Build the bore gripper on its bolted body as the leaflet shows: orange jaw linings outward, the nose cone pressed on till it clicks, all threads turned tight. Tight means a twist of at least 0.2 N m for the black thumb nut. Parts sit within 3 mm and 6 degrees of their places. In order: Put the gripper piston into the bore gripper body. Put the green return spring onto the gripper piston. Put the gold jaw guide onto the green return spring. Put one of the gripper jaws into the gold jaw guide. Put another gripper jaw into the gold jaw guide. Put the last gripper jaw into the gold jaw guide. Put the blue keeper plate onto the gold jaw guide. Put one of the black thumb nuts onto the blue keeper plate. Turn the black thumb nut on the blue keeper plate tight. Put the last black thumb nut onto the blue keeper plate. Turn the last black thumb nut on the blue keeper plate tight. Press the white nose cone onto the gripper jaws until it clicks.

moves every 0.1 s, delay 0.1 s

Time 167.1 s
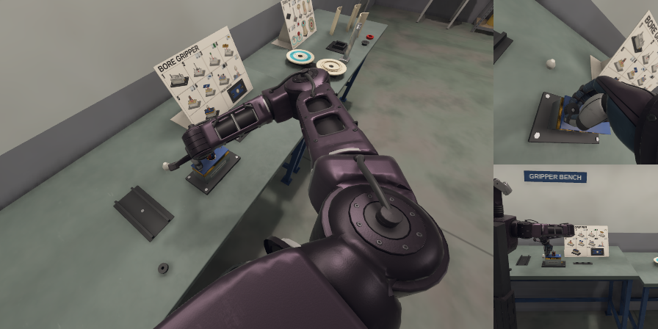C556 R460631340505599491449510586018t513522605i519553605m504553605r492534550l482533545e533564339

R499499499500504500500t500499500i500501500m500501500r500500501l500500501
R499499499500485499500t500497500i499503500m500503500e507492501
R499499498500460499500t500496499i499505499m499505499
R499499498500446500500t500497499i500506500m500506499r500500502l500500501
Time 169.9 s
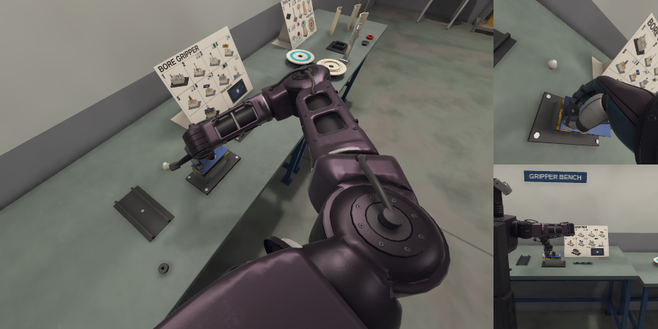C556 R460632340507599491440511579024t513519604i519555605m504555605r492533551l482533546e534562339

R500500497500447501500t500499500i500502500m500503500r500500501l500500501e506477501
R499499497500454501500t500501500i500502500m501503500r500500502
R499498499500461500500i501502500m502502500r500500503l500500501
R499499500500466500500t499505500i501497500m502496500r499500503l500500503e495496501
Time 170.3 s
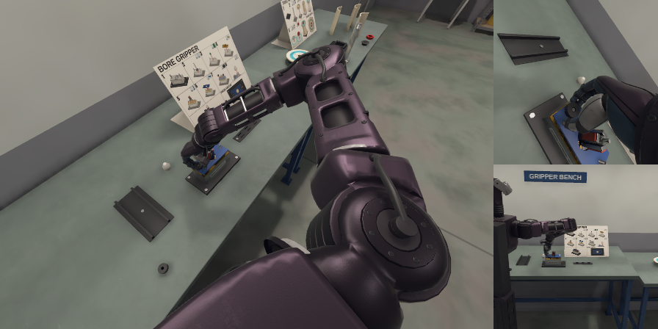C556 R460632339511599498402511517029t513517604i519559605m503559605r492533552l482533547e536553339

R499499499500475501500m501496500
R500500498500486501500m500496500
R500500499500506500500t500499500i500496500m500496500e502501500
R499500499500525499500m500496500
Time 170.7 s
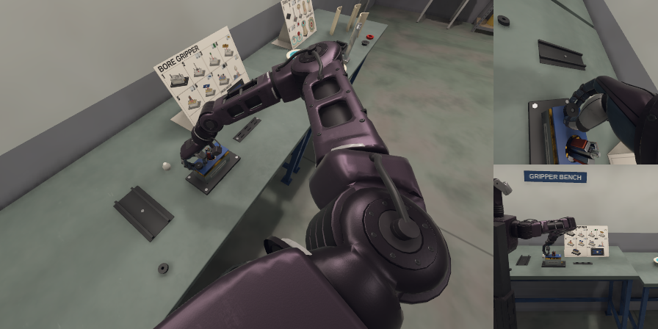C556 R460631339510599502402510481023t513520604i520556605m505556605r491533555l482533550e535553339

R500499499500535499500t500502500i500501500m500499500
R500499499500541500500t501515497i499495499m500495498r500501499l500500499
R501500500500547501500t503526492i498490497m500489495r500500497l501500498
R500499501501551501500t504530488i498486495m499485492
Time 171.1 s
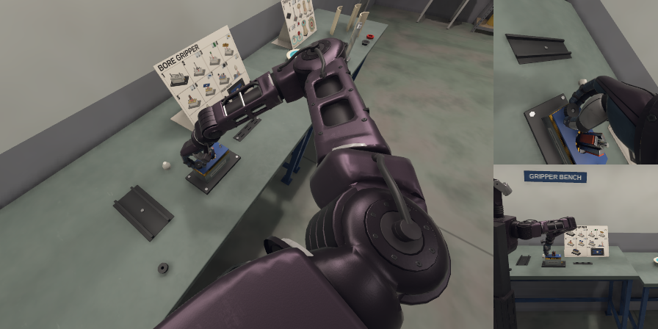C556 R460631339511599497404512525022t512520604i520555605m505555605r491534555l482533549e537552339

R500499501501555500500t503528489r500500498l501501498
R500499500501545500500t502529488i498485494m499483492r500500498l501500498
R500499500500523501500r500500498l500500498
R500499500500506500500t502526490i498488496m499485494r500500498l500500498
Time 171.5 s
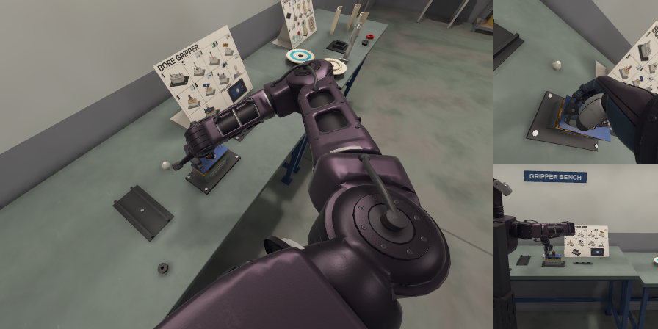C556 R460631340506599491445510583019t513522604i520553605m505554605r491534552l482533547e533561339

Rt502521493i499491497m498488495r500500498l500500498
Rt503524491i498490497m499487494r500501498
R500499500500500500500t501513497i499495499m500493498r500500499
Rt499500500i500499500m501500500r500500501l500500501
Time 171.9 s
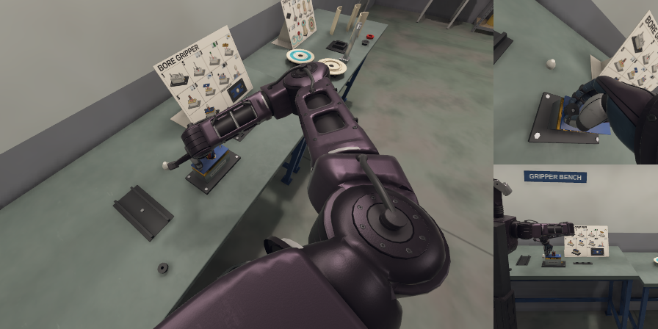C556 R460631340505599491449510586019t513522604i520553605m505554605r492534550l482533544e532561339

R500500499t499498500i500502500m501502500
R500500499t500497500i500504500m501504500
Rt500497500i500504500m500504500
Ri500502500
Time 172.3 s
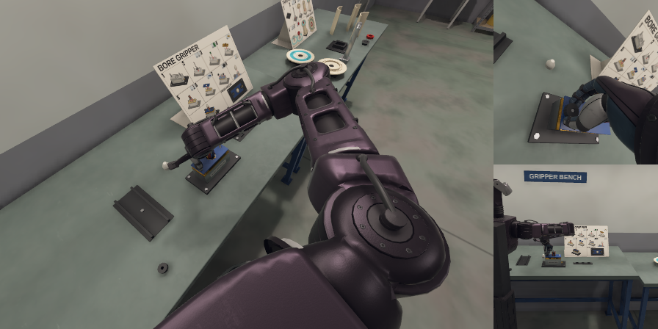C556 R460631340505599491449510586025t513518605i520555605m506556605r492534550l482533545e532561339

Ri500501500m500502500r500500501l500500501
Rt500501500i500501500r500500502
R499500498500491500500i500502500m500501500l500500502
R499500498500475500500r500500502l500500502e511491500
